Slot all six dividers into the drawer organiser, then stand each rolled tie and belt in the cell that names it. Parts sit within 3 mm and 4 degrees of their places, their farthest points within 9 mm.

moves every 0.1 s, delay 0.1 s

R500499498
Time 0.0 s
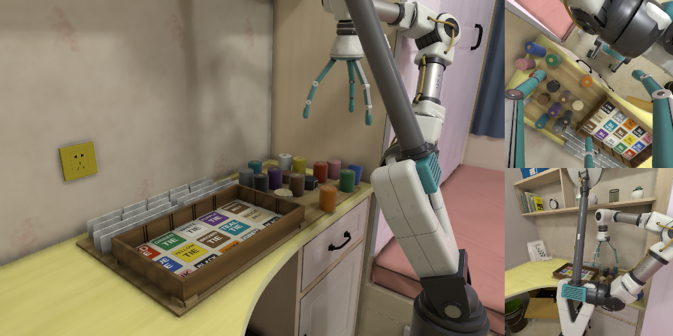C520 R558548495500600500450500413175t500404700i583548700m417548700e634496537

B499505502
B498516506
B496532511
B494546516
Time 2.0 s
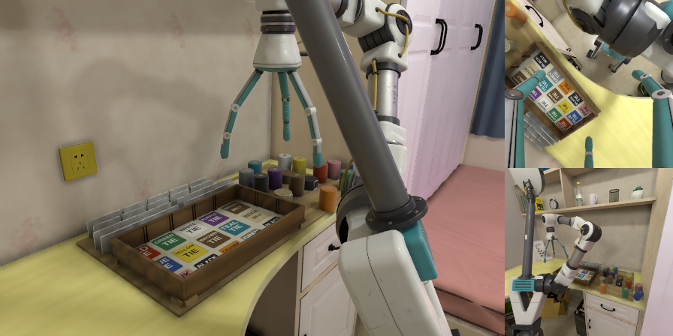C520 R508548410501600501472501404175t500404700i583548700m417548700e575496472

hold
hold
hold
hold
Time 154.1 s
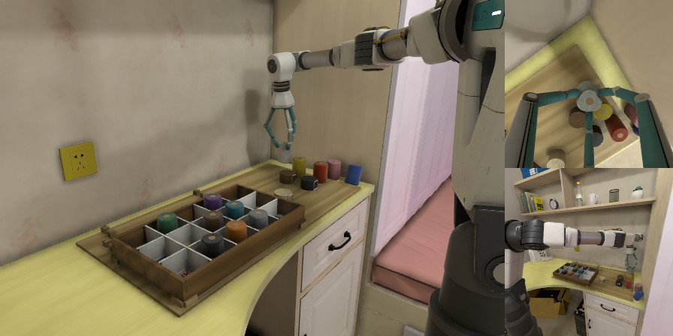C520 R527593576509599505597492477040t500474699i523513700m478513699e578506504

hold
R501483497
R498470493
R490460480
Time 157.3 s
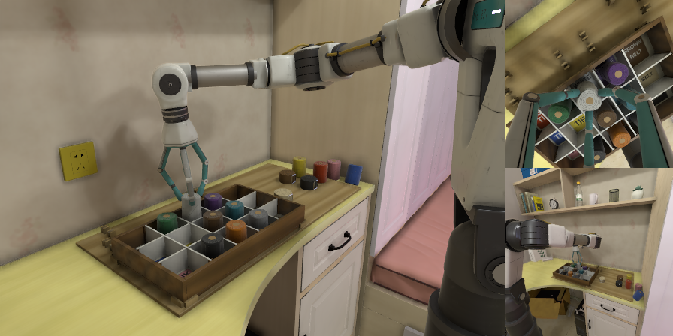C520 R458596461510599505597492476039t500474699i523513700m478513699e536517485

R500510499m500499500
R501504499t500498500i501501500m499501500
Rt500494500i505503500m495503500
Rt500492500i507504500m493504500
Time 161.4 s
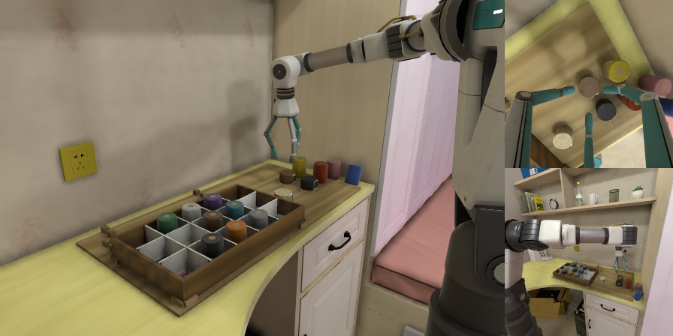C520 R529595552507600507597495476060t500463699i531518700m469518700e600499504

R530499536
R519499522
hold
R503498501
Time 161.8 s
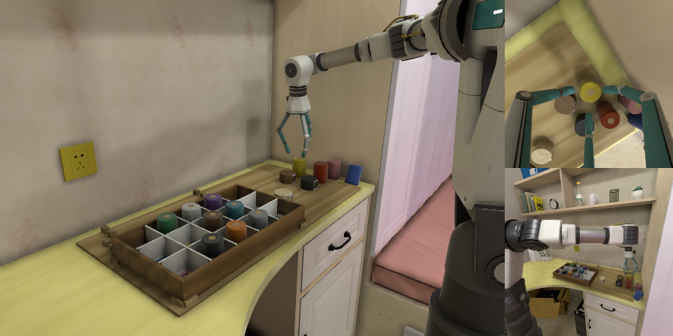C520 R540595566507600507597495476060t500464699i531518700m469518700e601499504

R501498499501500500500
hold
hold
R500507498
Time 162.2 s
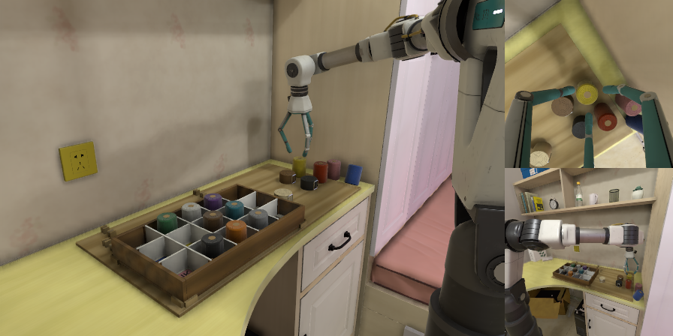C520 R540595567507599508597495476060t500463699i531518700m469518700e602498504

R500516498
R500523498
R500524499
R500517498
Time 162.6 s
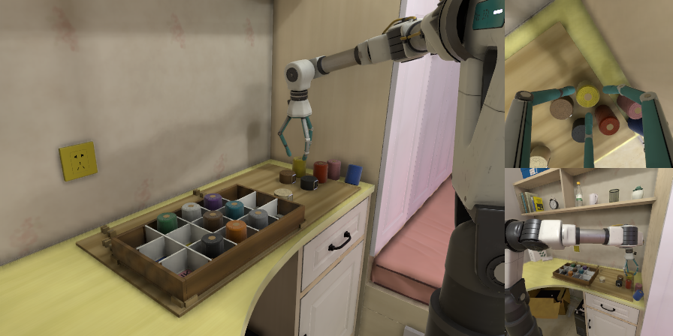C520 R540600567507599508597495476060t500463699i531518700m469518700e600500504

hold
hold
Rt500502500i497499500m502499500
R501498499t500504500i495497500m504498500
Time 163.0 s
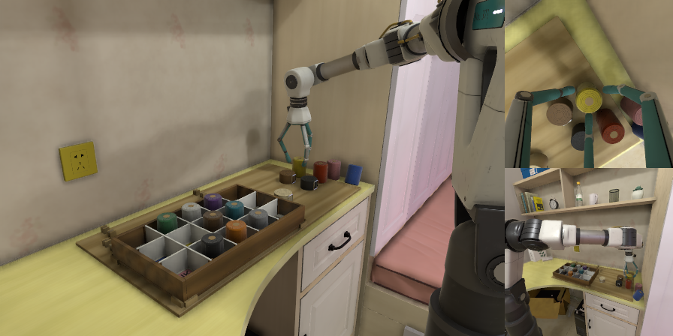C520 R540605567507599508597495476060t500464699i531518700m469518700e599502504

Rt500504500
Rt500504500i496497500m504497500
Rt500501500i499499500m501499500
Rt500504500i494497499m506497499
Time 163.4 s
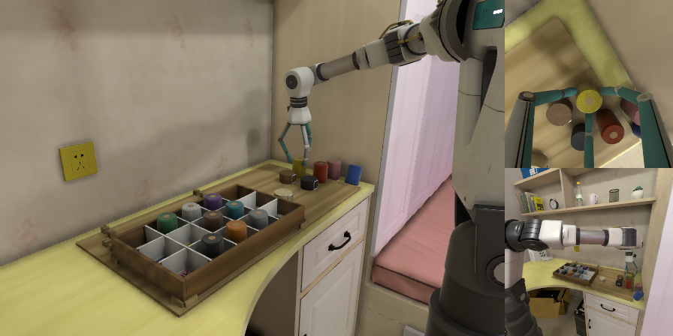C520 R540605567507599508597495476049t500468699i526515700m473515700e599502504

R501496498i494497499m506497499
R501487498t500504500
R501476498t500504499i495497499m505497499
R501468498i497498499m503498499
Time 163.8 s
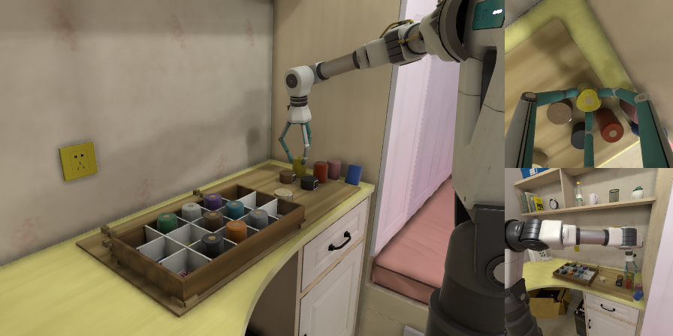C520 R540603567507599508597495476041t500471699i522513699m477513699e599501504

R501466498t500502500i498499500m502499500
R500475498i499500500
Rm501499500
hold
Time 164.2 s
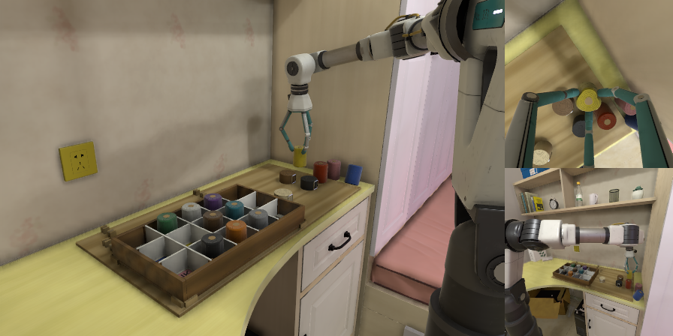C520 R540593567507599508597495476039t500473699i521512699m477513699e602498504

Rm501499500
Ri499500500
hold
R500491498
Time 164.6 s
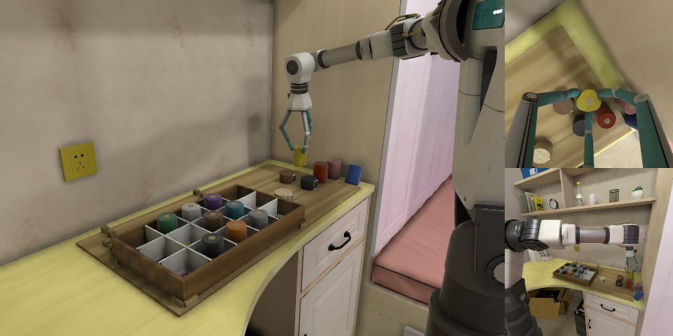C520 R540593567507599508597495476040t500473699i521513699m477513700e602498504

R500478497
R495466488
R487461473
R477467458
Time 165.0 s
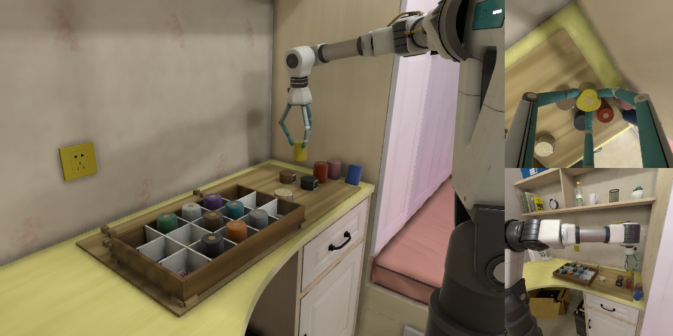C520 R539586565507599508597495476040t500473699i521513699m477513700e603496504

R470479448
R466490442
R465496440
R465498439
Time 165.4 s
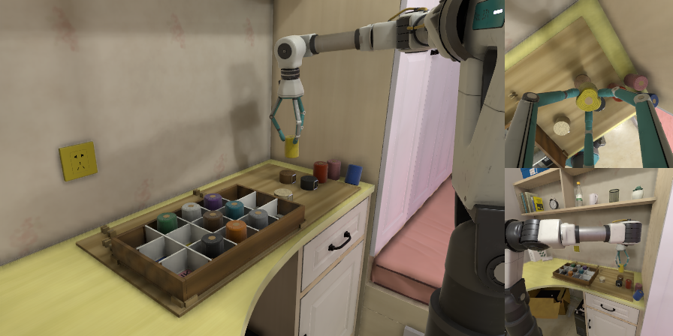C520 R529580548507599509597495476040t500473699i521513699m477513700e605494504

R465499439i500499500
R466499439e481507503
R466499439
R466498440
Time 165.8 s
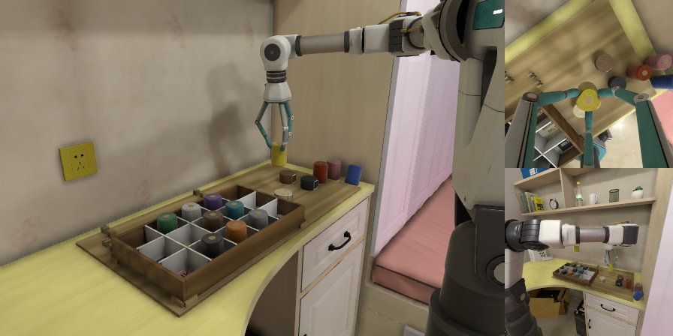C520 R517580528507599509597495476040t500473699i522512699m477513700e600497504

R465498439i499500500
R465498440
R465498440
R466498440
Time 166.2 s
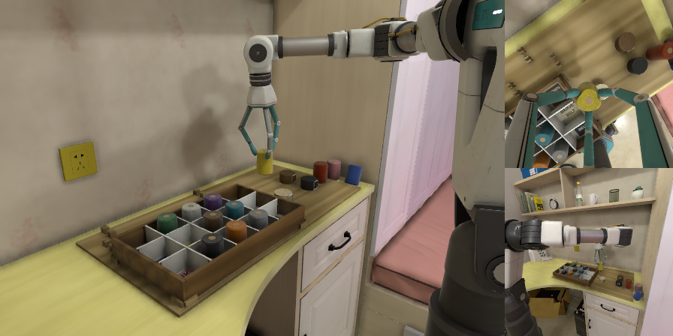C520 R505580508507599509597495476040t500473699i522513700m477513700e590500505

R466499439
R466499439
R465499439
R465498439
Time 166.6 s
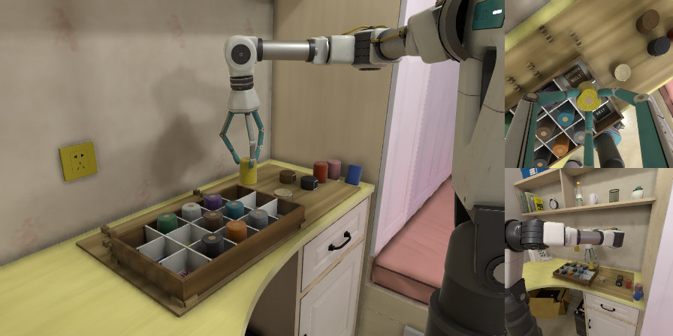C520 R493580488507599508597495476040t500473699i522513700m477513700e576506503

R465498440e451511486
R466498440
R466498440
R466499439
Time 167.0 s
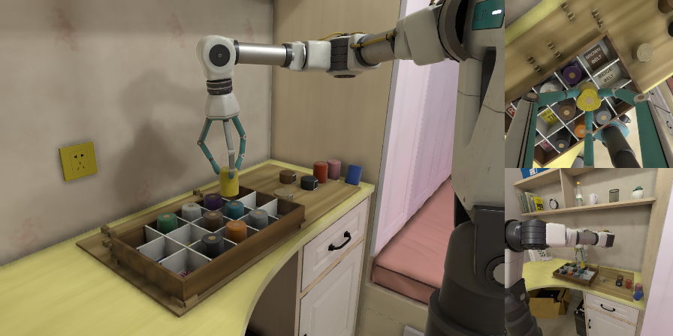C520 R481580467507599508597495476040t500473699i522513700m477513700e559510498

R466499439
R466500440500500501500
R466502440
R470511448
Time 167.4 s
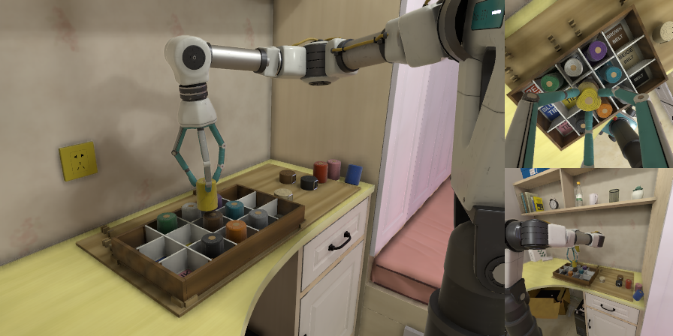C520 R469580447507599508597495476040t500473699i522513700m477513700e541514489

R478525461
R487537476
R495544488
R499542496
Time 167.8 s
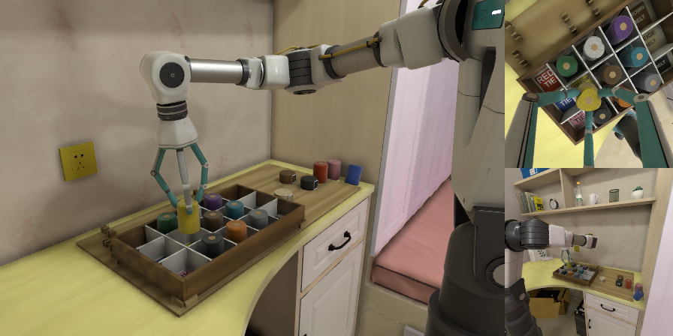C520 R461589435507599508597495476040t500473699i522513700m477513700e529518480

R501535499
R501525499
R501514499
R501507499t500499500m501500500
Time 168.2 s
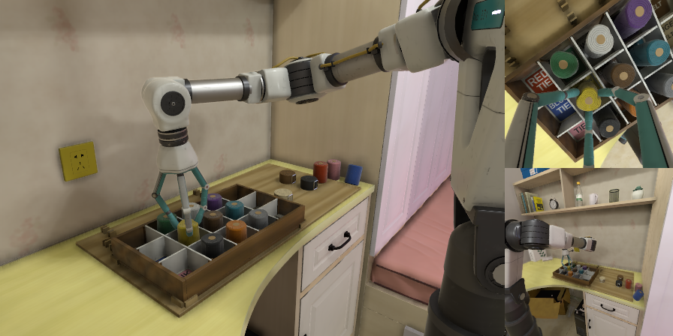C520 R461601434507599508597496477040t500473699i522513700m477513700e530524478

Rt500497500i503502500m497502500
Rt500494500i507504500m494504500
Rt500494500i508504500m494504500
Ri505503500
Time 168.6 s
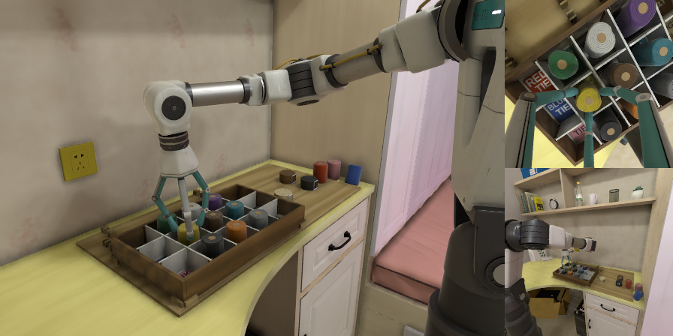C520 R461602434506599508597496477050t500468699i526515700m473516700e530525478

Rm498501500
hold
hold
R501485499
R504474503t500498500i502501500m498501500
